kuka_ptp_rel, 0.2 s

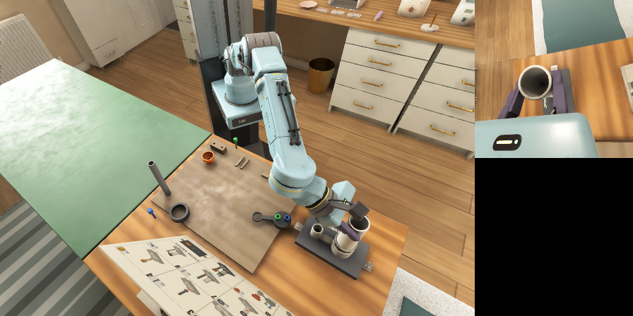R joints 7 55 -4 59 -100 -50 -74, 842 -4 165, 65 50 -57, 60 -80 -2, 42. Torso joints 476. Camera 978 -270 701, -62 14 -77, 31 95 -8

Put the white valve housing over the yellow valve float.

PTP_REL {A1 0.16, A2 0.69, A3 0.35, A4 0.45, A5 0.66, A6 0.72, A7 -1.67}
GRIP(33.2)
